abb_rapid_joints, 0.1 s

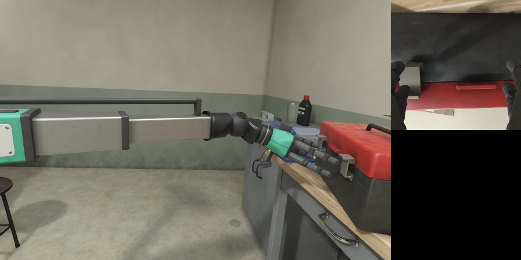R joints 70 158 192 -60 -39 -24, 271 -1006 108, -25 -92 -31, 97 -26 -1, 126, tips 18 -74 147, 18 74 147, -18 74 146, -18 -74 146. Torso joints 755. Camera -314 -613 308, 97 -7 -22, -6 -100 4
MoveAbsJ [70.1,157.7,192.2,-60.4,-38.9,-24.5], vmax, fine, tool0;
g_MoveTo 126.1;
Set_thumb [18.4,-73.8,146.7];
Set_index [18.4,73.7,146.7];
Set_middle [-18.4,74.2,146.5];
Set_ring [-18.4,-74.4,146.4];
Set_torso [754.5];

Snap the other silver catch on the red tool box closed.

MoveAbsJ [67.7,147.0,181.1,-61.3,-41.8,-22.8], vmax, fine, tool0;
Set_index [18.4,73.6,146.7];
Set_middle [-18.4,73.6,146.7];
Set_ring [-18.4,-73.6,146.7];
